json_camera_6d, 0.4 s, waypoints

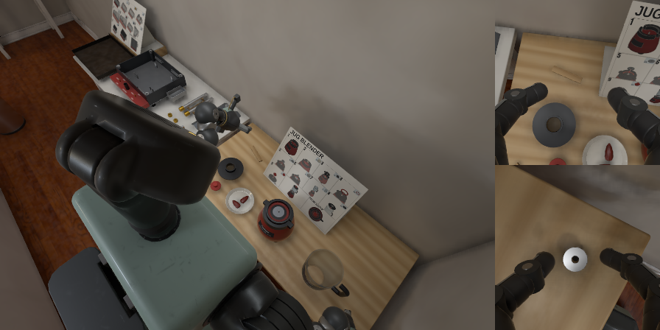R 369 606 910, 45 59 67, -27 81 -52, 40, tips 0 -30 145, 23 100 132, 0 28 147, -23 97 134. L -21 -165 1002, 46 -1 89, 72 59 -37, 53, tips 0 37 145, 23 -100 131, 0 -34 146, -23 -98 133. Base. Camera 1131, 0 -54 -84
{"right": {"position": [0.369, 0.606, 0.910], "rotation": [0.849, -0.057, -0.525, -0.269, 0.808, -0.524], "gripper": 0.040, "thumb": [0.000, -0.030, 0.145], "index": [0.023, 0.100, 0.132], "middle": [0.000, 0.028, 0.147], "ring": [-0.023, 0.097, 0.134]}, "left": {"position": [-0.021, -0.165, 1.002], "rotation": [0.520, -0.806, -0.284, 0.718, 0.592, -0.365], "gripper": 0.053, "thumb": [0.000, 0.037, 0.145], "index": [0.023, -0.100, 0.131], "middle": [0.000, -0.034, 0.146], "ring": [-0.023, -0.098, 0.133]}, "base": [0.000, 0.000, 0.000]}

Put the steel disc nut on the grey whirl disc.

{"right": {"position": [0.369, 0.615, 0.927], "rotation": [0.847, -0.078, -0.526, -0.250, 0.815, -0.523], "gripper": 0.040, "thumb": [0.000, -0.030, 0.145], "index": [0.023, 0.104, 0.128], "middle": [0.000, 0.028, 0.147], "ring": [-0.023, 0.102, 0.129]}, "left": {"position": [-0.021, -0.165, 1.002], "rotation": [0.519, -0.806, -0.285, 0.718, 0.592, -0.366], "gripper": 0.054, "thumb": [0.000, 0.037, 0.145], "index": [0.023, -0.103, 0.129], "middle": [0.000, -0.034, 0.146], "ring": [-0.023, -0.102, 0.129]}, "base": [0.000, 0.000, 0.000]}
